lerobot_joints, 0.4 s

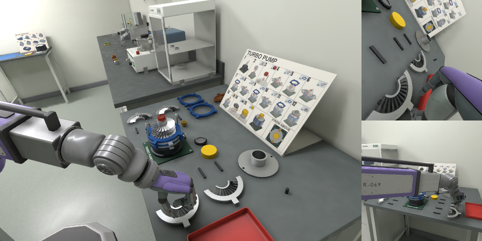R joints 48 81 87 13 -42 -49, 528 -484 56, -6 -31 -95, 98 -20 0, 13, tips 15 24 122, 15 69 123, 6 36 87, -9 31 78, -19 32 71. Torso joints 689. Base. Camera 401 -760 516, 41 73 -54, 83 -54 -11
{"j1.pos": 47.6, "j2.pos": 81.1, "j3.pos": 87.3, "j4.pos": 13.2, "j5.pos": -42.0, "j6.pos": -48.9, "grip.pos": 14, "thumb_x.pos": 14.9, "thumb_y.pos": 24.5, "thumb_z.pos": 122.4, "index_x.pos": 15.0, "index_y.pos": 69.0, "index_z.pos": 123.0, "middle_x.pos": 6.3, "middle_y.pos": 36.2, "middle_z.pos": 86.8, "ring_x.pos": -8.7, "ring_y.pos": 31.3, "ring_z.pos": 78.0, "little_x.pos": -18.5, "little_y.pos": 32.4, "little_z.pos": 70.6, "t1.pos": 688.7, "forward.pos": 0.0, "left.pos": 0.0, "turn_left.pos": 0.0}

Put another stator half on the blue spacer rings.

{"j1.pos": 48.8, "j2.pos": 80.2, "j3.pos": 92.3, "j4.pos": 13.8, "j5.pos": -40.3, "j6.pos": -51.8, "grip.pos": 12, "thumb_x.pos": 14.9, "thumb_y.pos": 25.7, "thumb_z.pos": 122.4, "index_x.pos": 15.1, "index_y.pos": 68.7, "index_z.pos": 122.9, "middle_x.pos": 6.3, "middle_y.pos": 36.7, "middle_z.pos": 87.2, "ring_x.pos": -8.7, "ring_y.pos": 30.9, "ring_z.pos": 78.3, "little_x.pos": -17.7, "little_y.pos": 32.5, "little_z.pos": 70.1, "t1.pos": 688.7, "forward.pos": 0.1, "left.pos": -0.1, "turn_left.pos": 0.0}
